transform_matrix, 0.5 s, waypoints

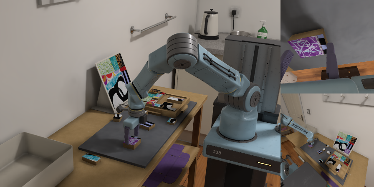R 238 -384 50, 0 0 -100, -100 2 0, 72. Camera 1424 166 757, -85 -38 -37, -42 91 3
matrix: -0.017 -1.000 0.000 0.238 -1.000 0.017 0.002 -0.384 -0.002 0.000 -1.000 0.050; gripper: 0.072

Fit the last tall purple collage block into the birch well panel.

matrix: -0.016 -1.000 0.000 0.238 -1.000 0.016 0.001 -0.384 -0.001 0.000 -1.000 0.041; gripper: 0.062
